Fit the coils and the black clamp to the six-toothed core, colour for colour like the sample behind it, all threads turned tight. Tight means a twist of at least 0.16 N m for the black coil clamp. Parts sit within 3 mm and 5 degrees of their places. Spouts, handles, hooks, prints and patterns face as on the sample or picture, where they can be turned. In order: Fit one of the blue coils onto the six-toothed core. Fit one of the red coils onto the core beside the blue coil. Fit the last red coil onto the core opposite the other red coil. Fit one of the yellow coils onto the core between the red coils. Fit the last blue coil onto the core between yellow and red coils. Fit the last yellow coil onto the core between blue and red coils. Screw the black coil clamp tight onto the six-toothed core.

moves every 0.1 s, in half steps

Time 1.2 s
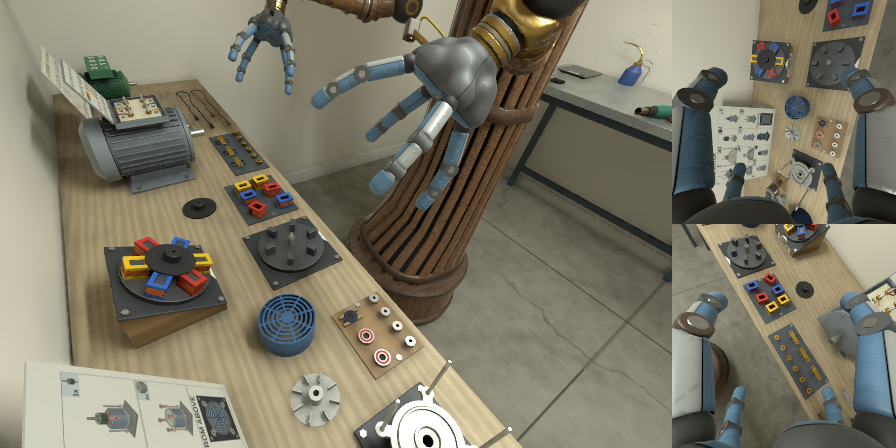C542 R453585501487577437421531553195t500390679i609500679m500609679r391500679e563542570 L520562355438577489507520598195t500610679i610500679m500390679r390500679e611541450

R501498503 L501498503
B503502502
B510508509
B520516518
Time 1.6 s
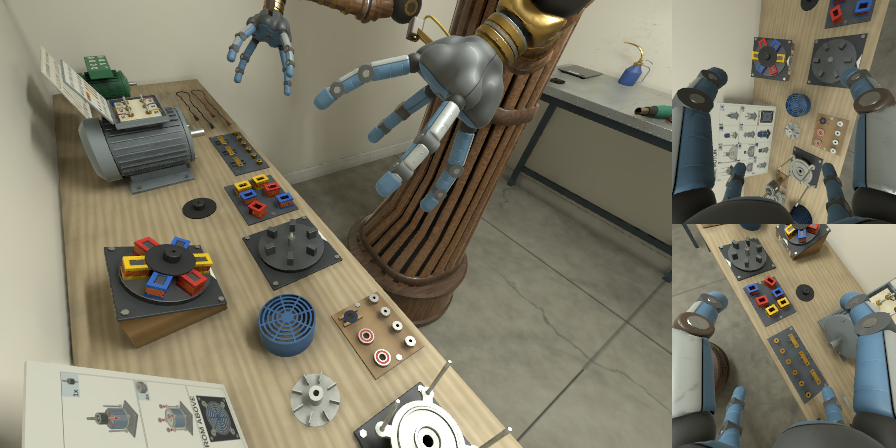C542 R452585496488576437420531552195t500390679i609500679m500609679r391500679e561542568 L522561351438577487505521598195t500610679i610500679m500390679r390500679e610541448

B529524525
B536531531
B542536536
B544538539
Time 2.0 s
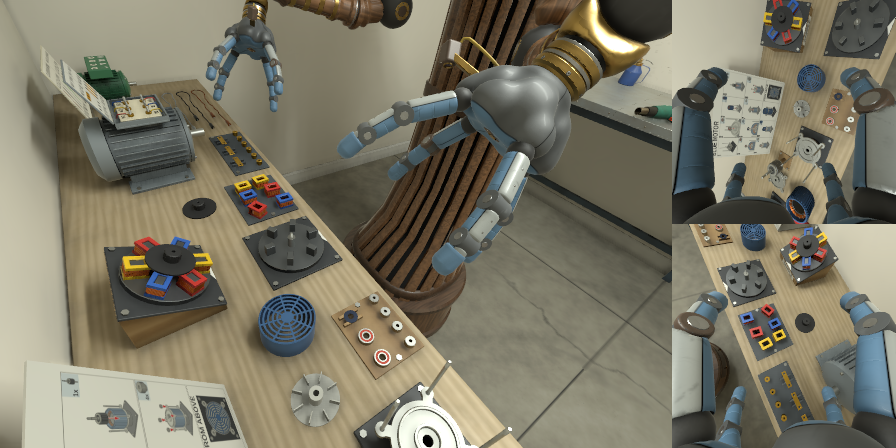C542 R447585458495577436416531544195t500390679i609500679m500609679r391500679e549542545 L531562321440578481496520598195t500610679i610500679m500390679r390500679e610541429

B544538540
B542536538
B538533534
B532527529
